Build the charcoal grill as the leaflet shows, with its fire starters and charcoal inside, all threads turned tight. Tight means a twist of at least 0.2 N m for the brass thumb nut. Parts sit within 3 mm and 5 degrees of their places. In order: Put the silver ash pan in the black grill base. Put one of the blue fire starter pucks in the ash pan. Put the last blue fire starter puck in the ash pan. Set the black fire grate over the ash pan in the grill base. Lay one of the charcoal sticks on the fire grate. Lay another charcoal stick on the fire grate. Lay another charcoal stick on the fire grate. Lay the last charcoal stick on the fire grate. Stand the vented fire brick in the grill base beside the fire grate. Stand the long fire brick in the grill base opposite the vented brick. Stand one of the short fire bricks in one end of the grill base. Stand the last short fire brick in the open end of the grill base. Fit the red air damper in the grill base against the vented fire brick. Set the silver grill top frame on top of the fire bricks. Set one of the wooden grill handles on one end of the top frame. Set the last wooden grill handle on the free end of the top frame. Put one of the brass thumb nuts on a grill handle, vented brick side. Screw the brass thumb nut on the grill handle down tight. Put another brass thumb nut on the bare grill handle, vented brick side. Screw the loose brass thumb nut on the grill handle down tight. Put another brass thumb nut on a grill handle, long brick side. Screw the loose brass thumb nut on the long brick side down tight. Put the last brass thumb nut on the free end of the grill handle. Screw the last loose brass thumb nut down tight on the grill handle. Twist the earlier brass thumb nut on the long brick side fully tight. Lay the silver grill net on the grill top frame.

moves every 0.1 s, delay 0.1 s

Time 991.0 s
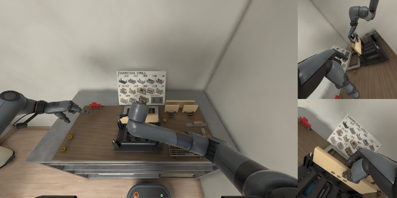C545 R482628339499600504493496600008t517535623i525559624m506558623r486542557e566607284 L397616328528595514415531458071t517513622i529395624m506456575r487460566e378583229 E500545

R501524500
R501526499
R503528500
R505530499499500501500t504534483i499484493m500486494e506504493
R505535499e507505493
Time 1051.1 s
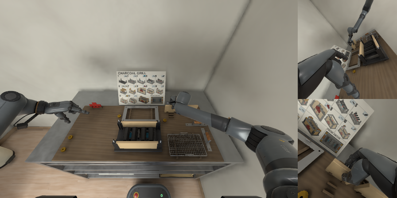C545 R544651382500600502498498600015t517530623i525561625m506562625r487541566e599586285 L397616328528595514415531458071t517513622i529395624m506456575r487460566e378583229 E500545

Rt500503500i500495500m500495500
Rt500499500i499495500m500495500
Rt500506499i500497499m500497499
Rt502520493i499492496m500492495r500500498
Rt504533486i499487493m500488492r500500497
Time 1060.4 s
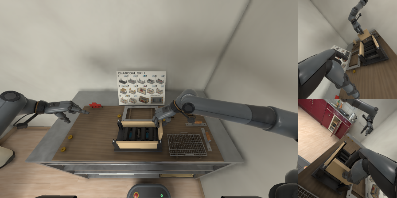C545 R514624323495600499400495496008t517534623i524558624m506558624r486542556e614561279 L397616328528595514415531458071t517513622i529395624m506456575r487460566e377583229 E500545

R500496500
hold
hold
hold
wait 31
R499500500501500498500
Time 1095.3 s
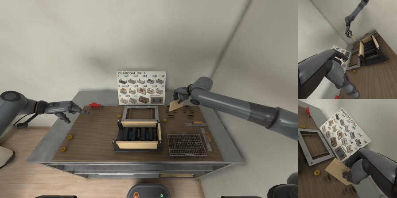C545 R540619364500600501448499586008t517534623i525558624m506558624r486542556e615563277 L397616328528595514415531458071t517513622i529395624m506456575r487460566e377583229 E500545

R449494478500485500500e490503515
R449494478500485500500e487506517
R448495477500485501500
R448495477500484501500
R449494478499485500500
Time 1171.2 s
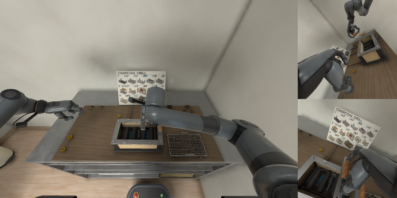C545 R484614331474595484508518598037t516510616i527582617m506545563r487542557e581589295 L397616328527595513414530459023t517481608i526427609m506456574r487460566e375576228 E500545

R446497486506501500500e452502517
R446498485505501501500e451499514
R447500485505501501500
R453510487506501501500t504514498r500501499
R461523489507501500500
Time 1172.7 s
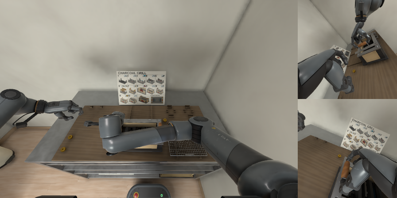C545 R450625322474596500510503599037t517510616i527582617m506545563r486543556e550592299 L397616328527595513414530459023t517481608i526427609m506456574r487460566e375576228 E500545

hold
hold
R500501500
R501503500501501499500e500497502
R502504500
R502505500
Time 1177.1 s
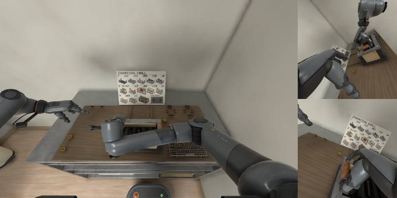C545 R450632322474597501511502599043t516506622i527587623m506544566r487542558e551594298 L397616328527595513414530459071t517512622i529395624m506456574r487460566e375576229 E500545

Ri500501500m500498508r500499505
Rm500500506r500499506
Rm500501505
Ri500501500r500499504
Re499507494
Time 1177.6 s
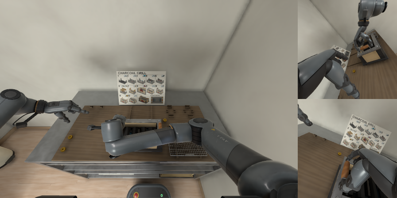C545 R450632322474597501511502599044t516505622i527588623m506543574r487541565e551594298 L397616328527595513414530459071t517512622i529395624m506456574r487460566e375576229 E500545

Rt501499499e498519485
Rr500500501e496525479
Re494526476
Re493524475
Re494517481
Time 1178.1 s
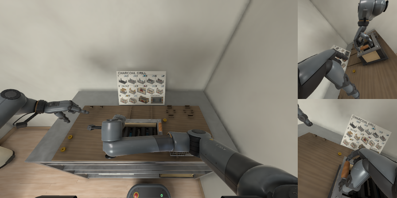C545 R450632322474597501511502599045t517504621i527588623m506544575r487540567e548605287 L397616328527595513414530459071t517512622i529395624m506456574r487460566e375576229 E500545

R501500500
hold
hold
R500500500
Lt500499500i500501500
R500492500 L502492502499500501500t500494501i499506501
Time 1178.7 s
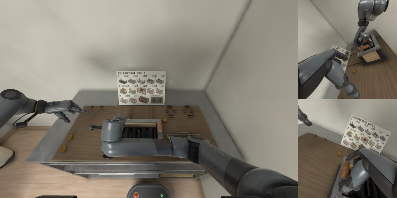C545 R450633322474597501511502599045t517504621i527588623m506544575r487540567e548607285 L397616328527595513414530459070t517512622i529396624m506456574r487460566e375576229 E500545

R500481500501499500500 L506481505498499503500t500488502i499511501
R506470503501494500500 L514487513498499505500t500486502i499510500
R517462506500489500500e520488515 L525507522498499506500t500490501i499507499
R532467510500486500500e537487514 L530523528497499506500i499507499
R544481514500486500500e550492505 L531530529497499505500i499510499
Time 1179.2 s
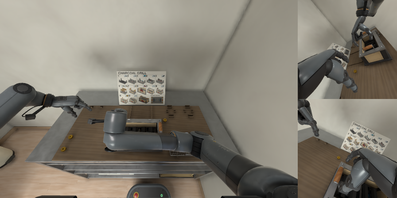C545 R457618324475597499497501600045t517504621i527588623m506544575r487540567e556603291 L405616337519598509413521456047t517497626i527411625m506456574r487460566e374573237 E500545

R550491516500486500500 L531532529498499505500t500497498i499511500
R552494515501487500500 L530533527499499505500t500493499i499511500
R552495515501487500500 L529533526499499505500t500490499i500505500
R551496515500487500500 L529533526498499505500t500490500i500504500
R551496515500488500500e550484482 L530533528498499505500t500501500i500501500
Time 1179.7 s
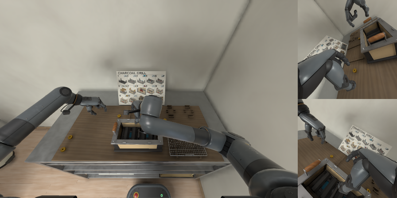C545 R484614333475597493472500596045t517504621i527588623m506544575r487540567e584599285 L420634352510599504412511454031t517488623i526424625m506456574r487460566e380582254 E500545

R551496515500488500500 L530533528498499505500t500496500i499509499r500500499
R552496513501487500500 L530533528498499505500t499500500i500501500r500500501
R553496510503487501500 L530533527499499505500t500496500
R553495507504486501500 L524531521499499505500t500499500i500498500r500500501
R553495505505486501500 L515527513499499504500t501491499i500508498m500500499r500500499
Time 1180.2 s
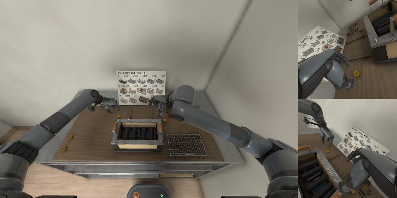C545 R512611339476597491450496587045t517504621i527588623m506544575r487540567e608588271 L434651365501600500412501452027t517485624i526426625m506456574r487460567e393590271 E500545

R553496502506487501500 L507519506t500497500i500499500m500500501r500500499
R553496499506488501500 Lt500495500i500502500m500501500
R552495497507489501500 Lt499501500i500495501m500500501r500500501
R553495495507490500500 L500500499
R554496494507491500500
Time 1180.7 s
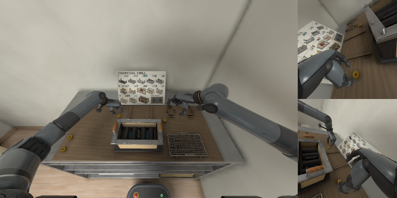C545 R541609340475597498433484573045t517504621i527588623m506544575r487540567e624572252 L435656367500600499412500452023t517481623i526427625m506456575r487460567e396592273 E500545

R553496494507491500500e510482465
R553496493507491500500e504496469
R553497493507491499500e501506471
R552502493508491500500e498513475
R550509493508490500500e495521481
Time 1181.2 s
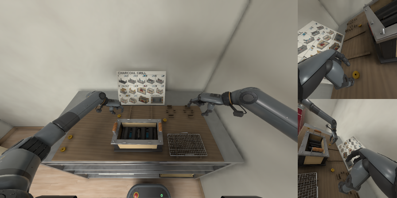C545 R569607338474596509423474558045t517504621i527588623m506544575r487540567e626569236 L435656367500600499412500452024t516482623i526426625m506456575r487460567e396592273 E500545

R538518494507490500500e494522488
R520525497506492500500
R507522499503495500500
hold
R499502499500500499500
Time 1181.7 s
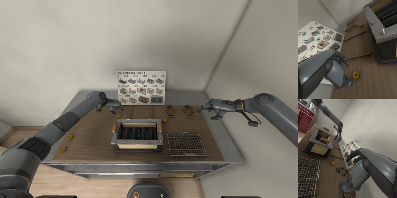C545 R579615337472595515417468546045t517504621i527588623m506544575r487540567e624578232 L435656367500600499412500452024t516482623i526426625m506456575r487460567e396592273 E500545

hold
hold
hold
hold
hold
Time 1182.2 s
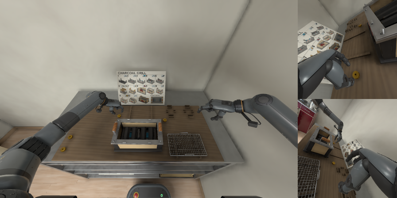C545 R579615336473595515417469546045t517504621i527588623m506544575r487540567e624578232 L435656367500600499412500452024t516482623i526426625m506456575r487460567e396592273 E500545

hold
R500500500 L499508500500500501500
L499516501
L499520501
L500519501
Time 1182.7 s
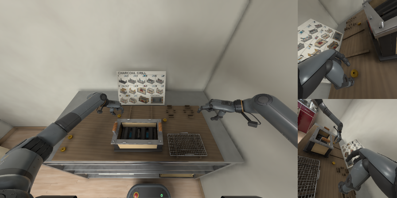C545 R579615336473595515417469546045t517504621i527588623m506544575r487540567e624578232 L435661367499600499412499452024t516482623i526426625m506456575r487460567e398594274 E500545

L500515500
L500509499
hold
hold
L500500500t501497500i500502500
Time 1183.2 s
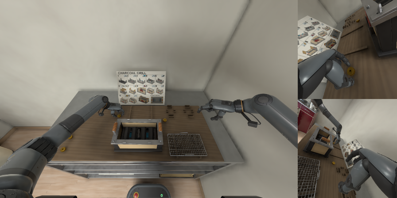C545 R579615336473595515417469546045t517504621i527588623m506544575r487540567e624578232 L435666367499600499412499452024t516482623i526426625m506456575r487460567e400595274 E500545

Lt500495500i499505500
hold
Lt500496500i500505500
Lt500497500i499505500
Lt500497500
Lt500497500i500505500
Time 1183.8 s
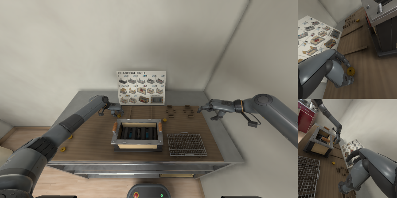C545 R579616336473595515417469546045t517504621i527588623m506544575r487540567e624578232 L435666367499600499412499452014t517476623i525434625m506456575r487460567e400595274 E500545

Lt500497500i499505500
Lt501500500i500501500
Lt501496499i500504498m500500499r500500499
Lt501492498i499507497m500500497r500500497
Lt500491498i499508497
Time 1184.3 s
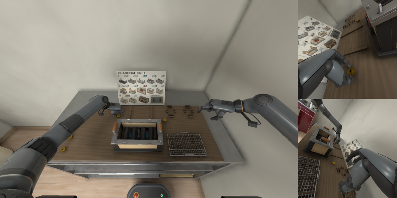C545 R579616336473595515417469546045t517504621i527588623m506544575r487540567e624578232 L435666367499600499412499452012t517474623i525436625m506456574r487460567e400595274 E500545

Lt500491498i499508498m500500497r500500497
Lt501491498m500500497r500500497
Li499508498m500500497r500500497
Li499509497m500500497r500500497
Lt502491498i499510497m500500497r500500497
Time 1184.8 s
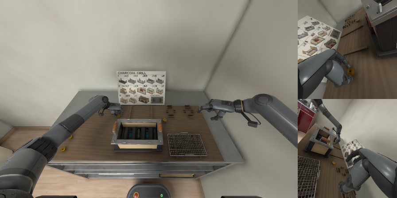C545 R579616336473595515417469546045t517504621i527588623m506544575r487540567e624578232 L435666367499600499412499452010t516473623i525437625m506456569r487460562e400595274 E500545

L500498500t503491498m500500497
L500489500m500500497r500499497
L500479500
L500471500m500500497
L500466499m500499498r500499499e487486499
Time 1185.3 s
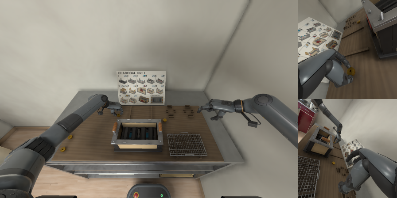C545 R579616336473595515417469546045t517504621i527588623m506544575r487540567e624578232 L435660367499600499412499452010t516473623i525437625m506456565r487459558e397593273 E500545

L501461497500502500500
L502459493499505500500
L507460483499507500500
L511464473500508500500
L514470464500508500500
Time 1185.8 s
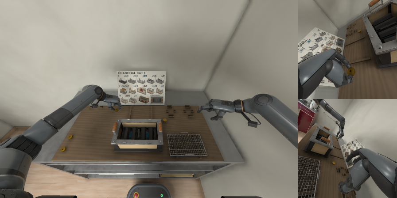C545 R579616336473595515417469546045t517504621i527588623m506544575r487540567e624578232 L437640362498600499409498458010t516473623i525437625m506455563r487458557e389585269 E500545

L516475460499508499500
L517478458499508499500
L516482461499508500500
L512497471499507500500
L508511483499505499500
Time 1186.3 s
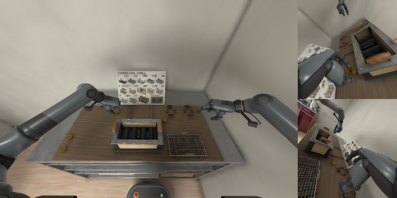C545 R579615337473595515417469546045t517504621i527588623m506544575r487540567e624578233 L446627342498600500404498472010t516473623i525437625m506455563r487458557e382581260 E500545

L503511493499503499500
hold
hold
hold
hold
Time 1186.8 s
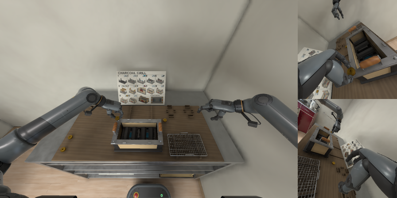C545 R579616336473595515417469546045t517504621i527588623m506544575r487540567e624578232 L447631339499600499403499476010t516473623i525437625m506455563r487458557e382582259 E500545

hold
L500500500
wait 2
L501501500499500500500
L502503502497500500500
L502504502497500500500
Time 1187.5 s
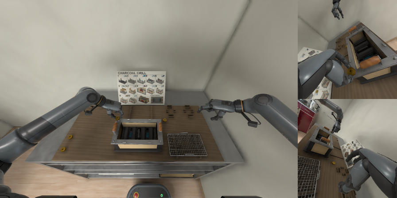C545 R579615337473595515417469546045t517504621i527588623m506544575r487540567e624578233 L448632340499600496403498476010t516473623i525437625m506455563r487458557e383583260 E500545

L501504502
L500504500
L500504499
L500505499
L500505500
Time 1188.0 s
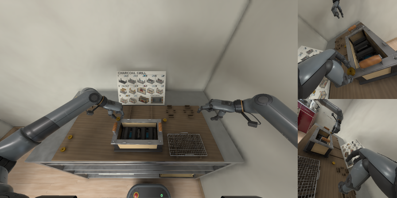C545 R579615336473595515417469546045t517504621i527588623m506544575r487540567e624578233 L448634340499600496403498476010t516473623i525437625m506455563r487458557e383584261 E500545

L500504500
L500504500
L500503500
L500500500
hold
